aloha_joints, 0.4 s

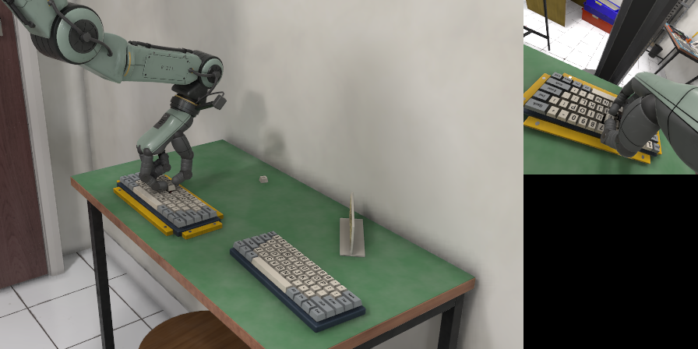R joints -44 30 45 4 -108 -156, 403 290 31, 13 -12 -98, -91 -40 -7, 2, tips 22 41 129, 24 70 131, 8 54 77, -13 52 68. Torso joints 789. Base. Camera 506 -1043 650, 6 91 -41, 100 -7 1
[-0.770, 0.520, 0.779, 0.067, -1.889, -2.726, 0.02, 0.022, 0.041, 0.129, 0.024, 0.070, 0.131, 0.008, 0.054, 0.077, -0.013, 0.052, 0.068, 0.789, 0.000, 0.000, 0.000]

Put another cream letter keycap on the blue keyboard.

[-0.770, 0.530, 0.748, 0.067, -1.866, -2.728, 0.00, 0.022, 0.041, 0.128, 0.024, 0.069, 0.130, 0.008, 0.053, 0.077, -0.013, 0.051, 0.069, 0.789, 0.000, 0.000, 0.000]
